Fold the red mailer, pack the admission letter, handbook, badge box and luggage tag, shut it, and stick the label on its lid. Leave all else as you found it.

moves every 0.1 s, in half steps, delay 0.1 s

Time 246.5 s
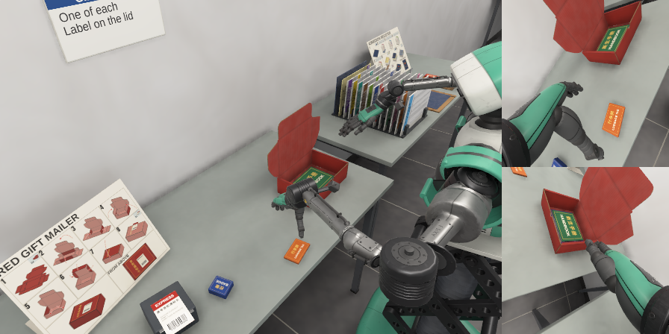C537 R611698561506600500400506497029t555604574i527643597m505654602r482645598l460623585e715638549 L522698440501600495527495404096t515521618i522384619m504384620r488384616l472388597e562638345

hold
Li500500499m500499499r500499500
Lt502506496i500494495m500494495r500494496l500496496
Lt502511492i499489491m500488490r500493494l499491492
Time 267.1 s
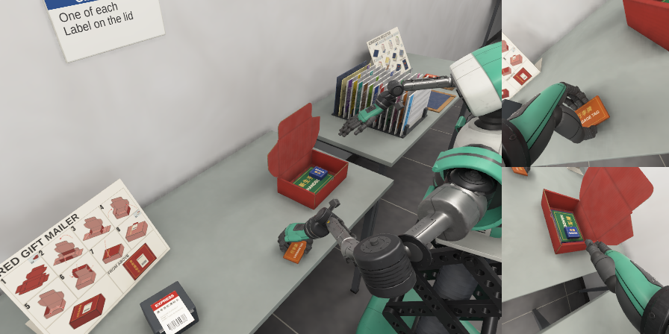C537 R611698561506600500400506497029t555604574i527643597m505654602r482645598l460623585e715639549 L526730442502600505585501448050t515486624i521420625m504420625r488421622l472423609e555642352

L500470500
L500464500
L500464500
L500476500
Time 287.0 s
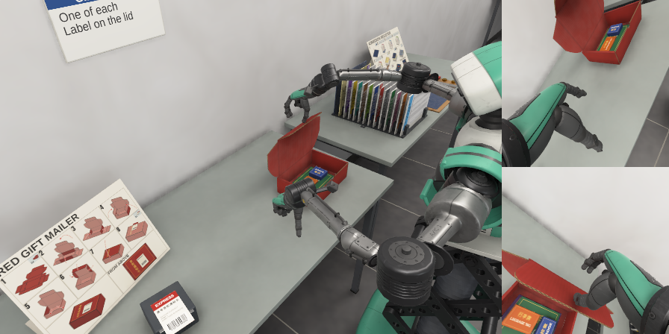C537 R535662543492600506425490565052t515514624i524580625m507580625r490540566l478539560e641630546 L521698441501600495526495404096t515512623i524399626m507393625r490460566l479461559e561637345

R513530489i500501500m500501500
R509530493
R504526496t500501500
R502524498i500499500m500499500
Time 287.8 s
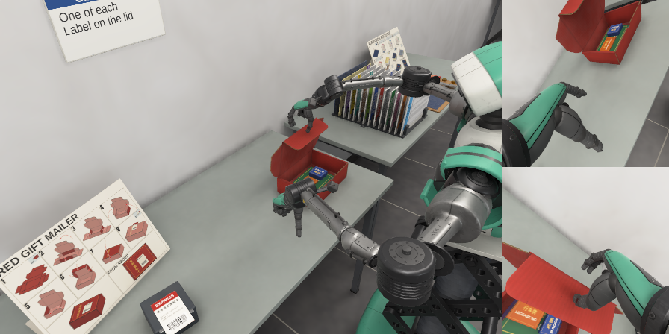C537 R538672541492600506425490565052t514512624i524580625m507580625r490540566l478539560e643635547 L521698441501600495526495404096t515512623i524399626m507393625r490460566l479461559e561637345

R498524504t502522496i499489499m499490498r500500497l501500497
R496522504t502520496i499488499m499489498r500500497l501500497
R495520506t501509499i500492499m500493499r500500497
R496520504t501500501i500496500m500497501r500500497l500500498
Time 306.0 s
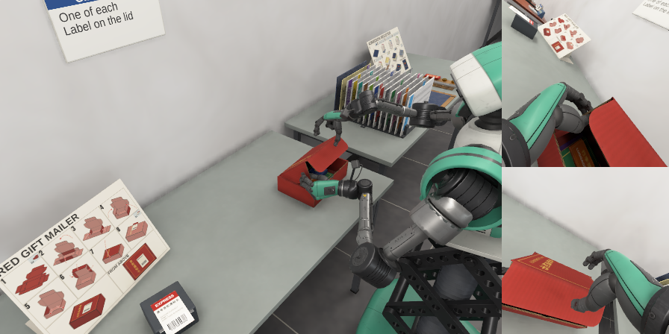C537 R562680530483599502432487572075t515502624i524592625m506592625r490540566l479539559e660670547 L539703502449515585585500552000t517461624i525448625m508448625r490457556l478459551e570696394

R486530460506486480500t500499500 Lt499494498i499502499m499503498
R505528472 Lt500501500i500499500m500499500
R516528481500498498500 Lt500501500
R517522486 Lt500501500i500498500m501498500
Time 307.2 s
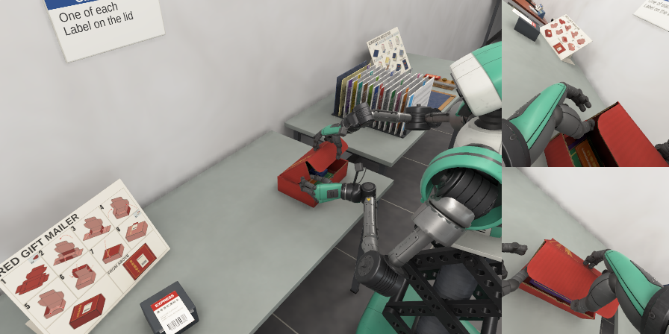C537 R562689521494600505425492566078t515500624i524593625m506594625r490540566l479539559e654671544 L541703495450515585586500551026t515475625i524434625m507434625r490460562l478461556e573698388

Ri500499501m500499500 L500484422t500505500i500494501m500495501l501500502e540504417
L482478416i500495500m500494500l501500501e533490411
L460470412500498500500e531476409
L452468415t500502500m500497500l500500501e530472417
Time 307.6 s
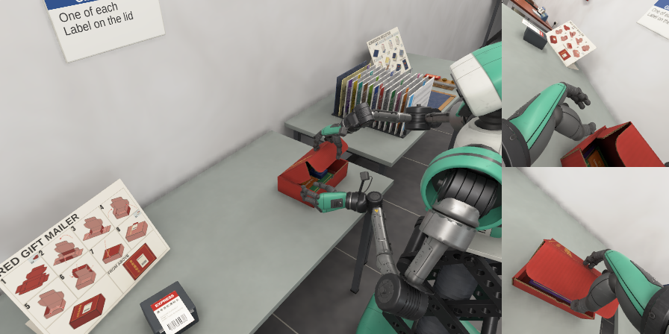C537 R562689521494600505425492566078t515500624i524593626m506594625r490540566l479539559e653671544 L540699479450515585586500551039t515480625i524427626m506426625r490460566l479460559e581698371

L465476444e519480446
R500502500
hold
hold
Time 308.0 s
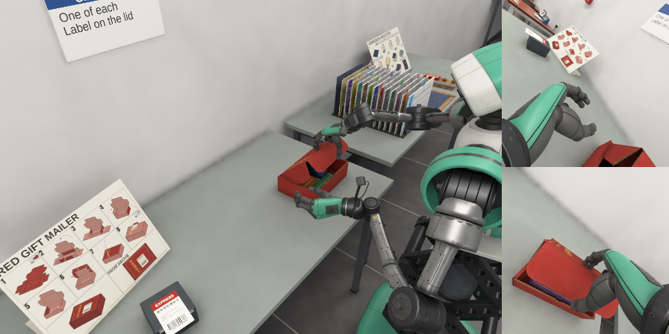C537 R562689521494600505425492566078t515500624i524593626m506593625r490540566l479539559e654671544 L534695470450515585586500551041t515481625i524425625m506425625r490460566l479461559e584694359

Ri499499500
hold
Ri499499499
Ri500499499 L502500500
hold
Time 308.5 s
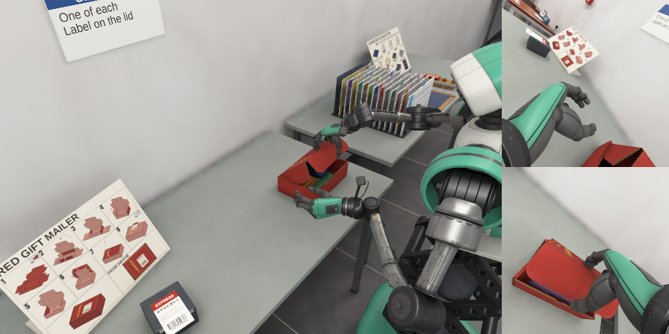C537 R562689521494600505425492566078t515500624i523593625m506593625r490540566l479539559e653671544 L534695470449515585586500551041t515481625i524425625m506425625r490460566l479461559e585695360

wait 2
R500504502504500504500t500503500i500496501m500499500
R502508504509500509500t500509501i500493501m500496500r500500499l500500499
R501510506511500513500r500500497l500500498
R503510506511500513500t500506500i500494500m500496500l500501498
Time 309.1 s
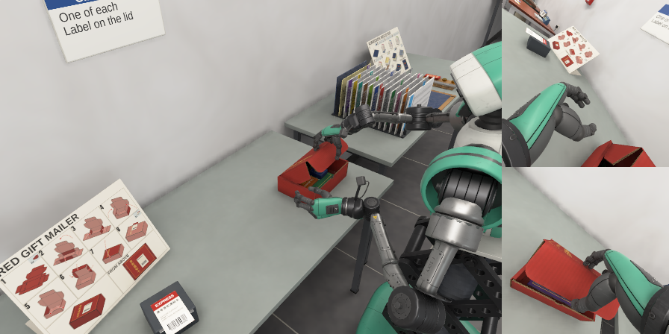C537 R562689521491599508425488565073t515504625i524591625m506592625r490540566l479539559e655672544 L535695470449515585586500551041t515481625i524425625m506425625r490460566l479461559e585695360

R503510506511500513500t500504500m500497500
R501512508513502513500t500504500i499495500m500497500 L500498500
R501512508513502513500t500505500i499494500m500496500r499500499
R501512508513500513500
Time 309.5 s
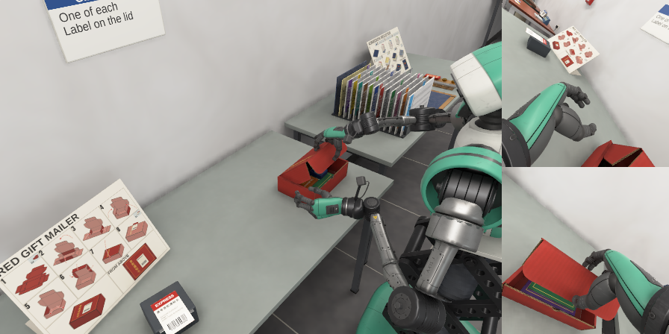C537 R561691523481597516427476564063t516509625i524587625m506588625r491540563l478540557e659673545 L535695470449515585586500551041t515481625i524425625m506425625r490460566l479461559e585695360

R504516504515500515500t500505499i500495500m500497500
R506518503516500518500t499505499i500495500m500497500
R508520499518502520500t499505499i500494500m500496499e522508502
R506522499518502520500t499506500i499493500m500495500
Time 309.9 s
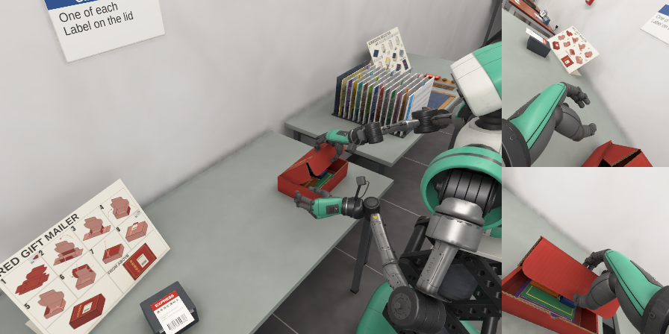C537 R562693523469591527431459560056t516513624i524584625m507584625r490540563l478540557e664676545 L535695470449515585586500551041t515481625i524425625m506425625r490460566l479461559e585695360

R506522499518500520500 L500500500
R506522499518500520500t499506500i499494500m500496500
R506522499518500520500
R506524499518500520500t500506500i500494500m500497500
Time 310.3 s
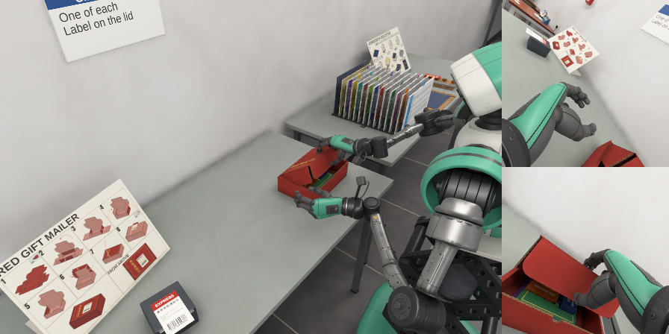C537 R562697523458583537437444554051t516515624i524580625m507581625r490540563l478540557e667678545 L535695470449515585586500551041t515481625i524425625m506425625r490460566l479461559e585695360

R508530499520502522500
R508534497520502522500
R509532495514500517500l501500499
R508530497509500511500
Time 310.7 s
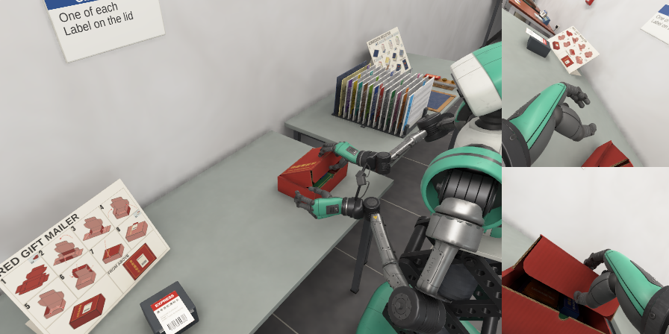C537 R563701522446570547447429546047t516517625i524579625m507579625r490540563l478540557e670682542 L535695470449515585586500551041t515481625i524425625m506425625r490460566l479461559e585695360

R506524497502500502500t500503499
R506518497496500496500i499497500
R506510499491500489500t500501500i500499500m500499500
R504506498487500485500t500499501i500501500m500501500e497490508
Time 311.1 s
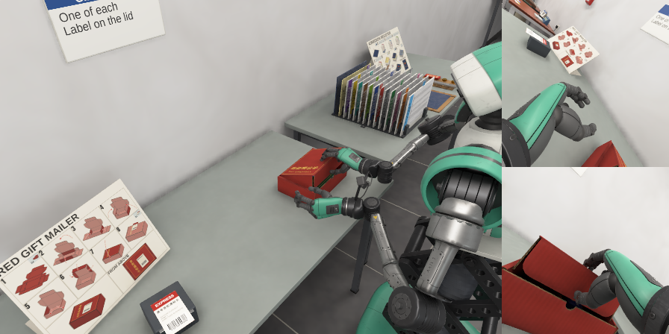C537 R565705521444567549450426544046t516518624i524579626m507579625r490540563l479540556e671684541 L535695470449515585586500551041t515481625i524425625m506425625r490460566l479461559e585695360

R504502498484500482500t500498501i500502500m500502500
R504502498484500480500t500499500i500501500m500501500
R506504497482502478500m500501500
R509506495478502476500t500497500i500502500m500502500
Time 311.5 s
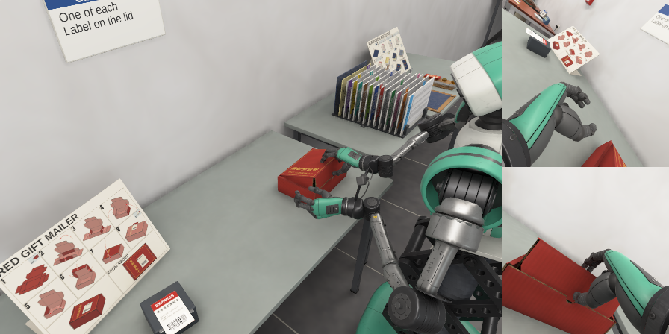C537 R566706520452577541442437551051t516515625i525582626m507582625r490540563l479540556e671682542 L535695470449515585586500551041t515481625i524425625m506425625r490460566l479461559e585695360

R509512493478500476500t500494500i499504500m500505500r500500501l500500501
R509514493482500478500t500495500i499502500m499503500r500500502l500500502
R507518493484500480500t500495500i499502500m499504500
R507520495484500482500r500500502
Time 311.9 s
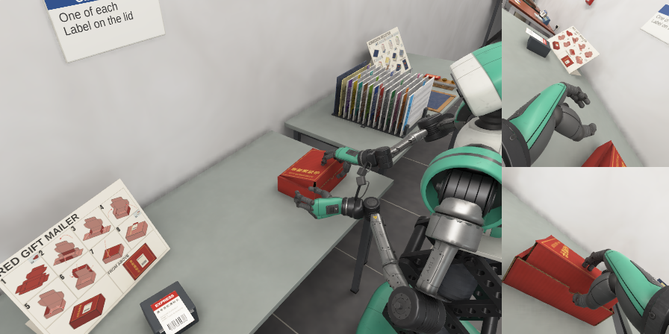C537 R568709518465589530433454559061t516511625i524587626m507587625r490540564l479540557e670682542 L535695470449515585586500551041t515481625i524425625m506425625r490460566l479461559e585695360

R504520496486500483500i499500500l500500501e494494503
R502518498487500485500
R502516500489500489500i499498500m500499500r500500501
R502516500491500491500t499500499m500498500l501499501
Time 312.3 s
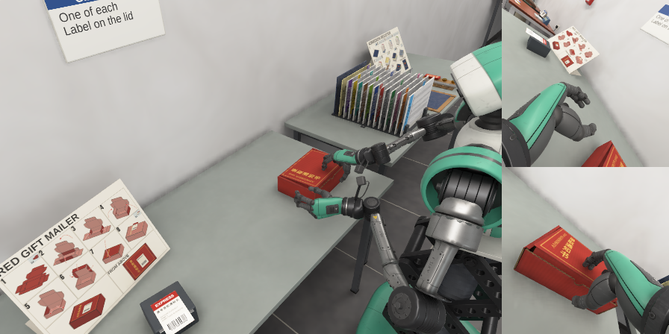C537 R569713517477595520428470563066t516508625i523588625m506590625r490540565l478540559e668681543 L535695470449515585586500551041t515481625i524425625m506425625r490460566l479461559e585694360

R502516500i500498500m500497500
R500516500i500498500
R500514500i500497500m500496500
R502512498m500496500
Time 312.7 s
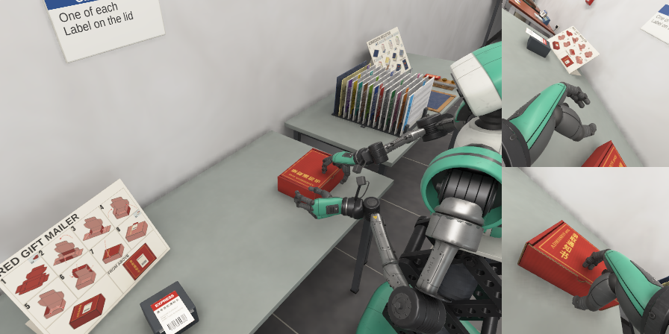C537 R570716517480596518427473563066t515508624i523587625m506590625r490540566l479539560e668681542 L535695470449515585586500551041t515481625i524425625m506425625r490460566l479461559e585694360

R502512498498500498500m500495500
R500510500i501497500
R500496500m500493501
R500480500i501496500
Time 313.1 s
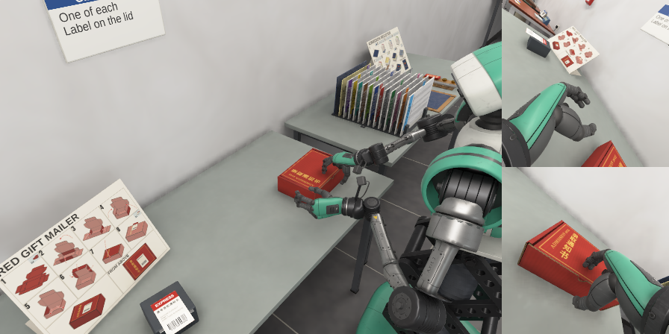C537 R570716517479596518428472563066t515508624i523588625m506590625r490540566l479539560e669682542 L535695470449515585586500551041t515481625i524425625m506425625r490460566l479461559e585694360

R500456500m500494500
R498432500i499500500m500499500
R500420498i500501500m500501500e479474512
R500420500
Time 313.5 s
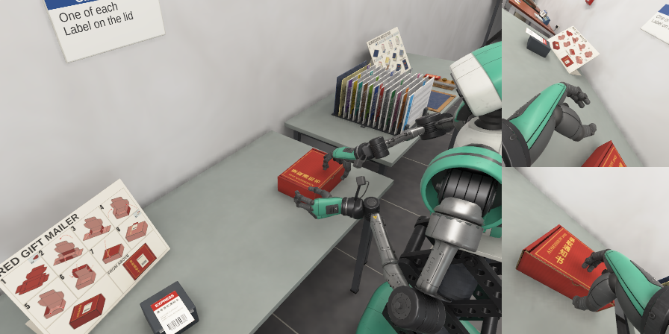C537 R570708517480597517427474564061t515508624i524584625m506584625r490540566l479539560e667680543 L534695470449515585586500551041t515481625i524425625m506425625r490460566l479461559e585695360

R500448500i500501500m500501500
hold
hold
hold
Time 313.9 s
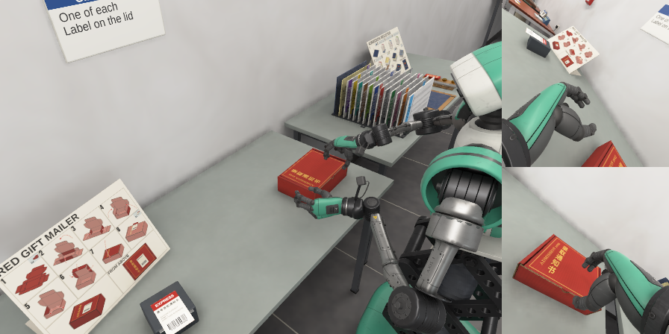C537 R570697517480597517427474563062t515508624i524585625m506585626r490540566l479539560e664676545 L534695470449515585586500551041t515481625i524425625m506425625r490460566l479461559e585694360

B502502504
B508509516
R498500500 B516520532
B524531548
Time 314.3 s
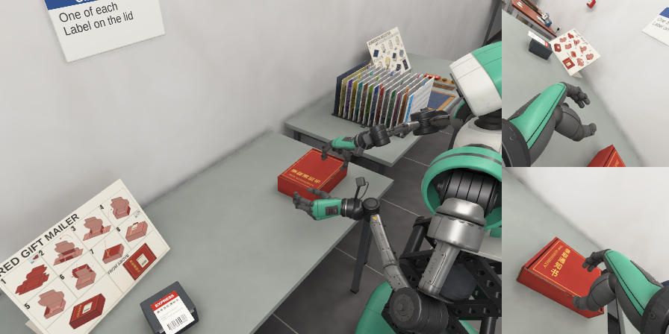C537 R566697514479596516426474561062t515508624i524585625m506585626r490540566l479539560e660677544 L532694466447515583584501554041t515481625i524425625m506425625r490460566l479461559e584694358

B530539560
B534544568
B535546572
B534545571
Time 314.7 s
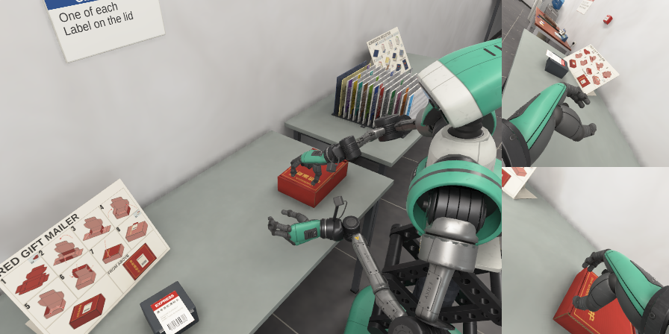C537 R532698490477597513416474547062t515508624i524585625m506585626r490540566l479539560e625677538 L507695437433515573574500568041t515481625i524425625m506425625r490460566l479461559e579694342

B531541565
B526534554
B520525540
B512514523
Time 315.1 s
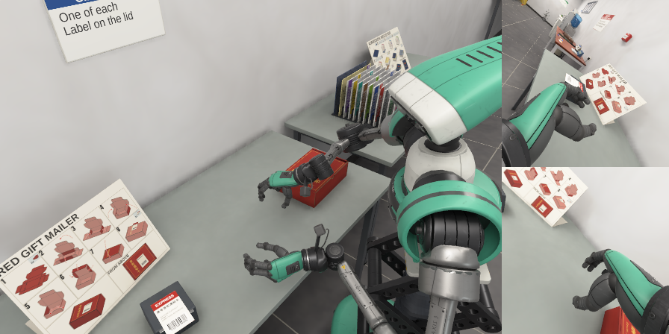C537 R503698459476597509409474531062t515508624i524585625m506585626r490540566l479539560e581677521 L489695402421515560560500580041t515481625i524425625m506425625r490460566l479461559e577694320

hold
hold
hold
hold
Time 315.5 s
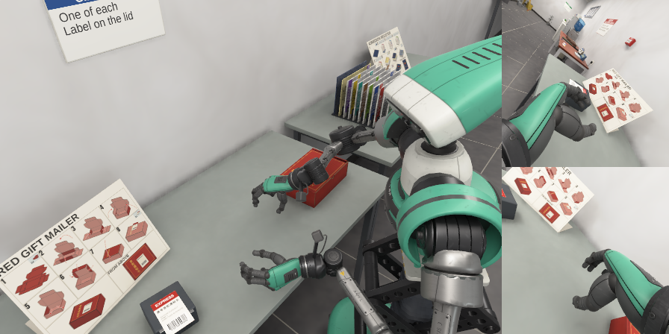C537 R503697458475597508408474530062t515508624i524585625m506585626r490540566l479539560e578676520 L489694401420515558559500581041t515481625i524425625m506425625r490460566l479461559e577694319

hold
hold
hold
hold
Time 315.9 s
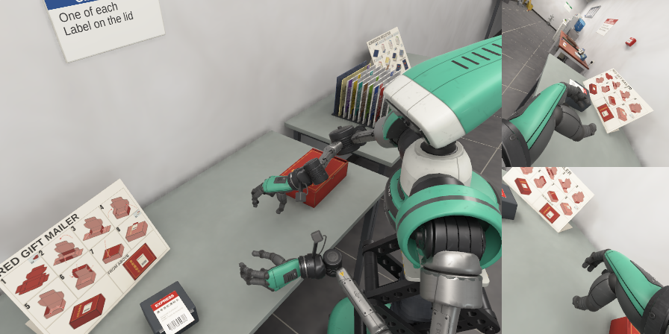C537 R502697457475597508408474530062t515508624i524585625m506585626r490540566l479539560e578677520 L488695400420515558559500581041t515481625i524425625m506425625r490460566l479461559e577694319

Lt500501500i499498500m500501500
Lt500507501i498490502m499510495
Lt500518501i496482501m499523480
Lt500524499i493475498m499528461
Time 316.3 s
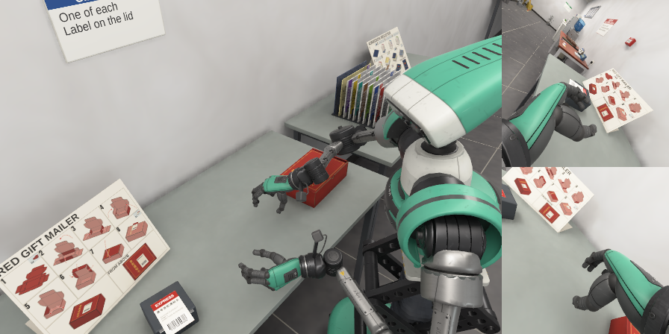C537 R502697457475597508408474530062t515508624i524585625m506585626r490540566l479539560e578676520 L488695400420515558559500581046t515486625i522418627m506432622r490460566l479461559e577694319

Lt500523497i494481497m500519458
Li496489497m501507476
Lm501501490
Lm501500496
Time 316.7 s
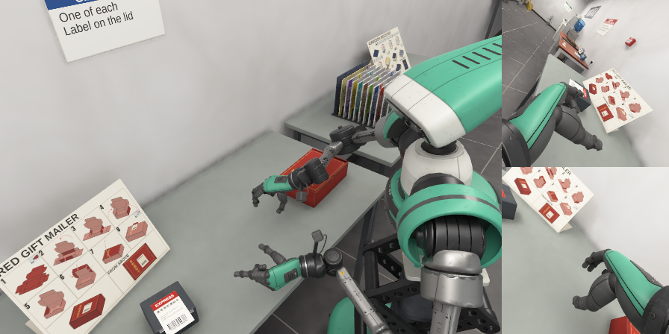C537 R502697457475597508408474530062t515508624i524585625m506585626r490540566l479539560e578676520 L488695400420515558559500581070t515511623i516397624m506456578r490460566l479461559e577694319

Lm500500497
hold
hold
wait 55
L498500498498502502500t500496502i499500500
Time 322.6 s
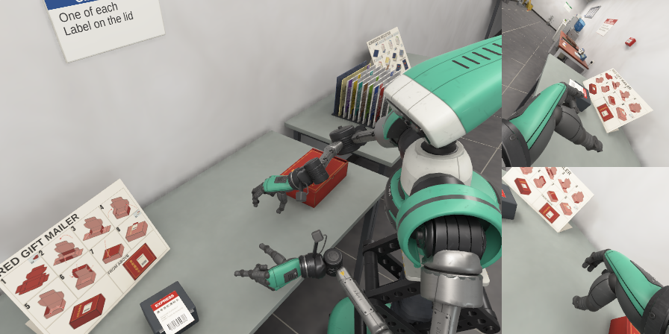C537 R502697457475597508408474530062t515508624i524585625m506585626r490540566l479539560e578676520 L488695400420515558559500581070t515512623i516398625m506456575r490460566l479461559e577694319

L489500485489508507500t500498501i499498499e506486480
L477500470479514512500t501495502i500499500e511472465
L471500463472518515500t500497501i500501500e512462457
L472500461470520515500i500501500e510460459
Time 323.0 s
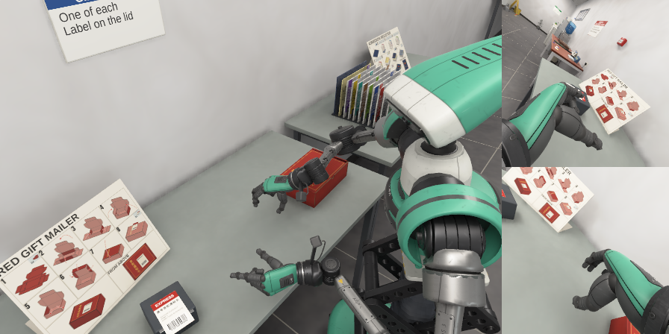C537 R502697457475597508408474530062t515508624i524585625m506585626r490540566l479539560e578677520 L485695397423517562564512576066t515508624i515399625m506456575r490460566l479461559e578692315

L472502461470520515500t500498501i500502501e510462463
L471502463470518515500t500490502i500509502m500500498r500500499l500500499e509466469
L471498463470518517500t500497500i500504500m500500499r500500501l500501500e509468473
L471500463470520515500t500499499i500502499r500500501e510474477
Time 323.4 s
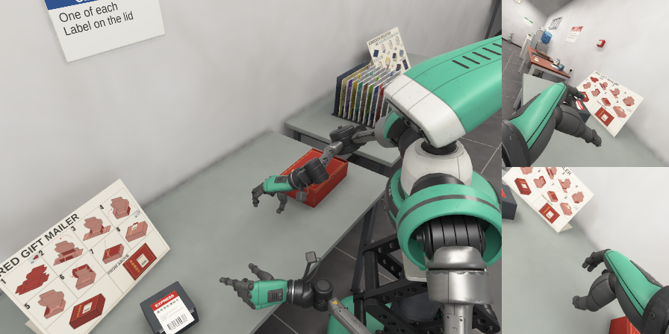C537 R502697457475597508408474530062t515508624i524585625m506585626r490540566l479539560e578676520 L479695390430522568571534562057t515502626i515405627m506456574r490460565l478461559e580684307

L471500463472520515500i500500499m500500501e510480483
L473498465474518516500t500498499i500503500e511488491
L478496476481514514500i500502500e520510506
L485498485487510509500t500494501i500508501m500500499r500500499l501499499e528532519
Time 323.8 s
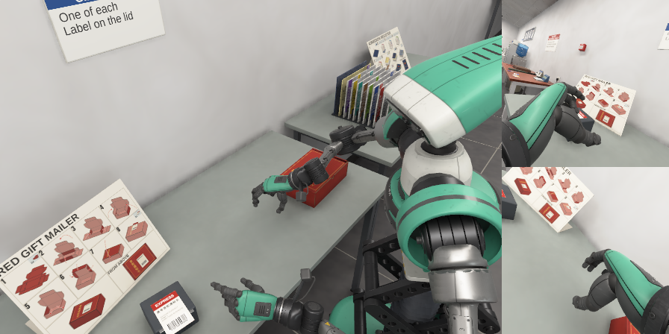C537 R502697457475597508408474530062t515508624i524585625m506585626r490540566l479539560e578676520 L474695383437529572574552543055t515502625i515407626m506456574r490460566l478461559e582679304

L489498489489506505500t500499500i500501500m501500500r499500500l501500500e539550536
L484492494489506505500t500497499i500501499m500500501e553586577
L484490494491506507500t500499499m500500501e563614635
L491502485489506507500t500497500i500502500e557612660
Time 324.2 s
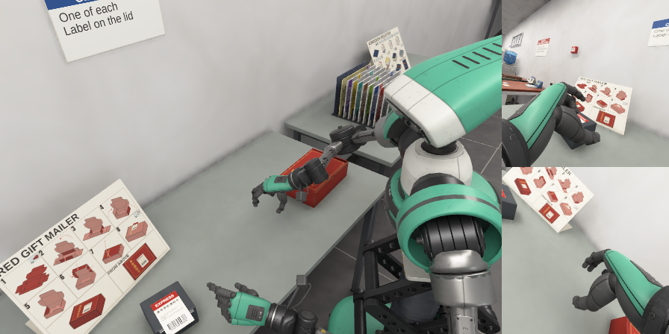C537 R502697457475597508408474530062t515508624i524585625m506585626r490540566l479539560e578676520 L471694380440532573573559534049t515497624i515411625m506456575r490460566l479461559e593697320

L488510475481512508500t500496500i500505500m500500499e522570623
L481504470475518514500t500490500i500511500m500500497r500499498l500499498
L473500465472520515500t500496500i500503500m500500499r501500500l500499500
L471498465472520517500t500495500i500505500
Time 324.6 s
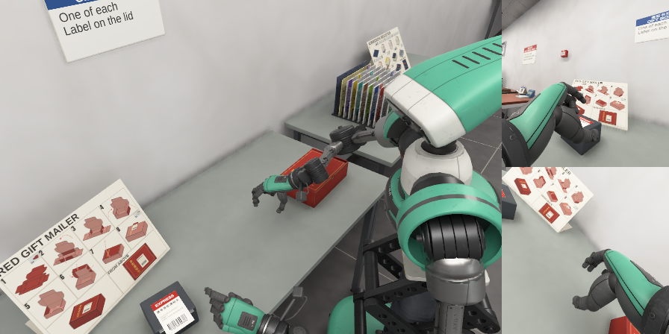C537 R502697458475597508408474530062t515508624i524585625m506585626r490540566l479539560e578676520 L468696375444538573571568519038t515491624i515419625m506456573r490460565l479461558e595706336

L471498465472520517500t500488499i501512499m500500499r500500498l500500499
L471498467470520515500t500496500i500503500m500500501r499500500l500500501
L471498467470520515500i500501500r500500501
L471498465470518515500t500500501
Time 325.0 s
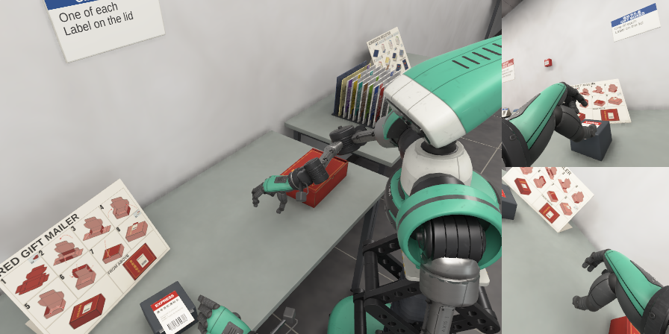C537 R502697458475597508408474530062t515508624i524585625m506585626r490540566l479539560e578677520 L462696367450548572562578491029t515485624i515424625m506457574r490460566l478461559e581704332

L473500465470518515500t500497500i500504500r500499500l501500500
L473498465470520515500t500491499i500509499m500500498r500500498l501500498
L471498467470520515500t500499499i499500500m500500501r499500500l500501500
L471498467470520515500t500492499i500505499m500500499r500500499l500500499
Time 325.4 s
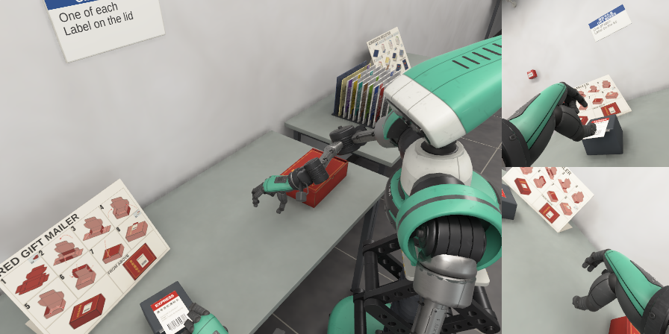C537 R502697457475597508408474530062t515508624i524585625m506585626r490540566l479539560e578677520 L457696361453556568552580470021t515479624i515429625m506457573r490460565l479461559e573700329

L473500467470520515500t500499501i500500501m500500501r500500501l500500501
L477498470474518516500t500496500i501505500
L486498481485510511500t501488497i502513497m500500498r500500498l500500498
L495500491494502503500t500501500i500499500m500500501r500500501l501500500
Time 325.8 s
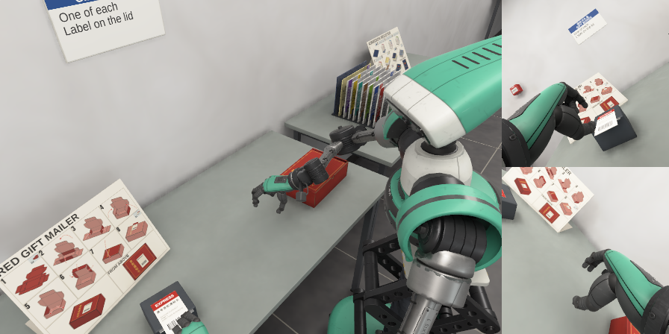C537 R502697457475597508408474530062t515508624i524585625m506585626r490540566l479539560e578677520 L451696354455563563538577449016t515476624i516432625m506457574r490460566l479461560e561693325

L500500498i499494501r500500501l500500501
L500498500
hold
hold
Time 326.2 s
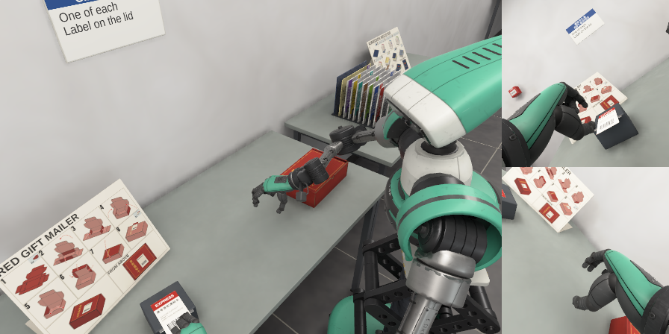C537 R502697457475597508408474530062t515508624i524585625m506585626r490540566l479539560e578677520 L451696354455564562537577448019t515477624i515429625m506457575r490460566l478461560e560692324

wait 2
L493530507508502505500
L487560515517502512500
L484576521523502514500
L484572521521500516500
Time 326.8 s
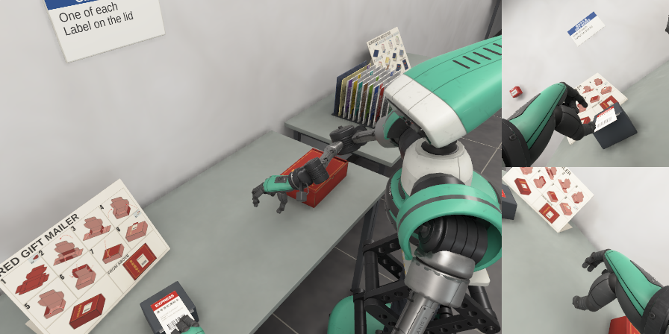C537 R502697457475597508408474530062t515508624i524585625m506585626r490540566l479539560e578677520 L450702355453559566534581452020t515478624i515429625m506457575r490460566l478461560e558693328

L482558524515500511500
L479540530511500507500
L479520534
L479508534500500502500
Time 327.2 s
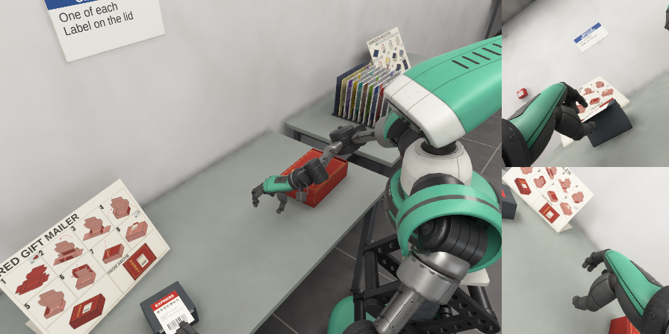C537 R502697457475597508408474530062t515508624i524585625m506585626r490540566l479539560e578677520 L446714360449546573527589462020t515478624i515429625m506457575r490460566l478461560e550693337

L479502532
L479502528
L486500519
hold
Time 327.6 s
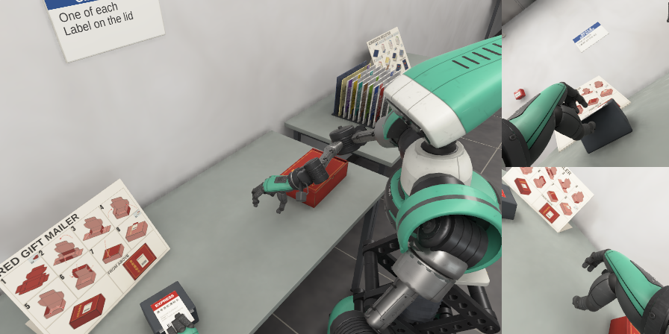C537 R502697457475597508408474530062t515508624i524585625m506585626r490540566l479539560e578677520 L441715366448545573526589463020t515478624i515429625m506457575r490460566l478461560e545691341

hold
hold
hold
L500500500t500494500i500504500
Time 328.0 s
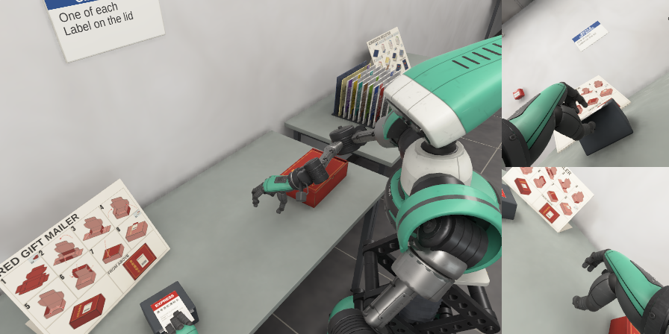C537 R502697457475597508408474530062t515508624i524585625m506585626r490540566l479539560e578677520 L440715367448546573526589463020t515478624i515429625m506457575r490460566l478461560e544690342

hold
Li500505500
Lt500496500i500505500
Lt500496500i500505500
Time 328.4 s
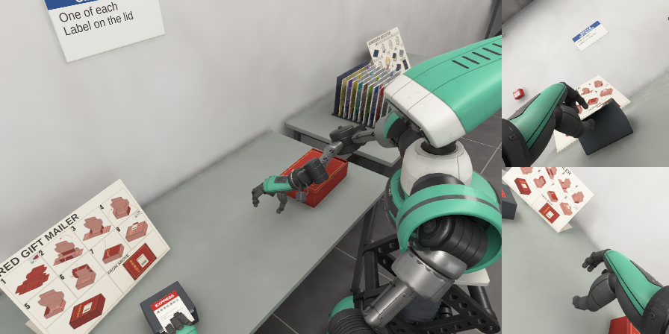C537 R502697457475597508408474530062t515508624i524585625m506585626r490540566l479539560e578677520 L440715367448546573526589463012t515472624i516434625m506457575r490460566l478461560e544690342

Lt500496500i500505500
Lt500496500i500505500
Lt499496500i500505500
Lt499496500i500505500
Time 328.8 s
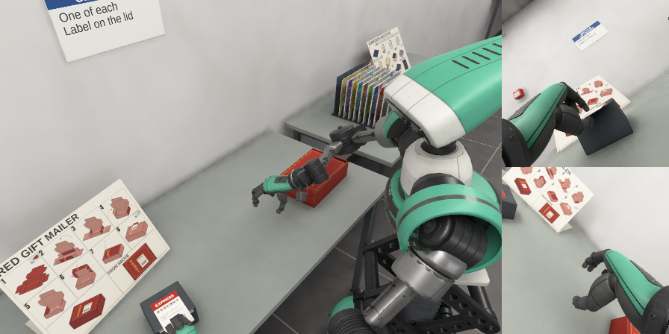C537 R502697457475597508408474530062t515508624i524585625m506585626r490540566l479539560e578677520 L440715367448546573526589463004t515467624i516440626m506457575r490460566l478461560e544690342

Lt500496500i501505500
Lt500496500i501506500
Lt500495500i501506500
Lt500495500
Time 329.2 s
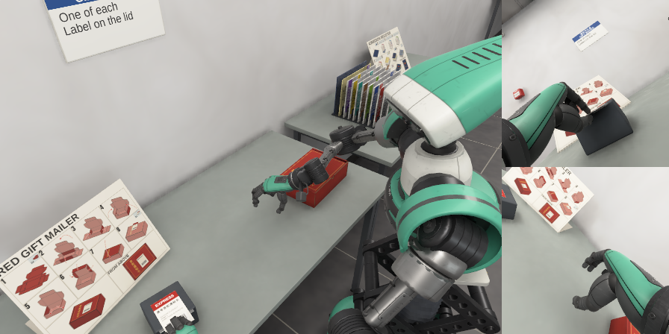C537 R502697457475597508408474530062t515508624i524585625m506585626r490540566l479539560e578677520 L440715367448546573526589463000t515462624i516446626m506457575r490460566l478461560e544690342

Lt500497499i500505498
Lt501491496i502511496m500500498r500500498l501500498
Lt502485493i503516493m500500497r500500497
Lt502482493i503516493m500500497r500500497l501500497
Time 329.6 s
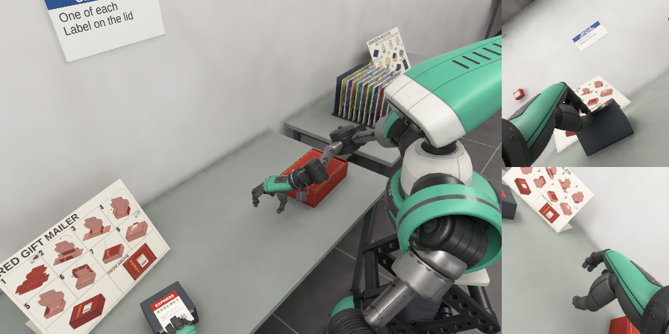C537 R502697458475597508408474530062t515508624i524585625m506585626r490540566l479539560e578676520 L440715367448545573526589463000t515462624i517449625m506457573r490460565l479461559e544690342

Lm500500497r500500497
L502502500m500500497r500500497l501500497
L502498500m500500497r500500497
L502492498m500500497r500500497l500500498
